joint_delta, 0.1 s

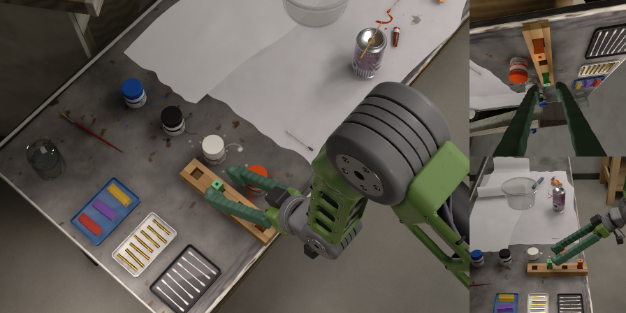R joints -44 59 120 0 -49 0, 546 467 99, 54 54 -64, -70 71 0, 41. Torso joints 103. Camera -1 422 1433, 42 2 -91, -7 -100 -5

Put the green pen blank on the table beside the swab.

R502515478493508500500
